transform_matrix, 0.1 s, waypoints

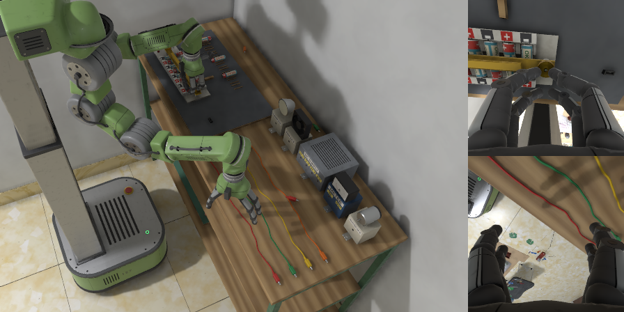R 328 -540 93, 1 -11 -99, 63 -77 9, 126, tips 18 -74 147, 18 74 147, -18 74 147, -18 -74 147. L 443 10 71, 1 0 -100, 7 -100 0, 10, tips 18 11 145, 18 -15 147, -18 -12 146, -18 11 147. Base. Camera -49 -1109 1206, 33 52 -78, 88 -47 6
right matrix: 0.773 0.634 0.008 0.328 0.630 -0.768 -0.113 -0.540 -0.066 0.093 -0.994 0.093; gripper: 0.126; thumb: 0.018 -0.074 0.147; index: 0.018 0.074 0.147; middle: -0.018 0.074 0.147; ring: -0.018 -0.074 0.147
left matrix: 0.998 0.069 0.013 0.443 0.069 -0.998 -0.002 0.010 0.013 0.003 -1.000 0.071; gripper: 0.010; thumb: 0.018 0.011 0.145; index: 0.018 -0.015 0.147; middle: -0.018 -0.012 0.146; ring: -0.018 0.011 0.147
base: 0.000 0.000 0.000

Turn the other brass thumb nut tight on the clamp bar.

right matrix: 0.772 0.635 0.010 0.330 0.632 -0.767 -0.111 -0.540 -0.063 0.092 -0.994 0.092
left matrix: 0.966 -0.257 -0.003 0.442 -0.257 -0.966 0.001 0.017 -0.003 0.000 -1.000 0.057; gripper: 0.000; thumb: 0.019 0.012 0.147; index: 0.018 -0.008 0.146; middle: -0.018 -0.012 0.147; ring: -0.018 0.012 0.147
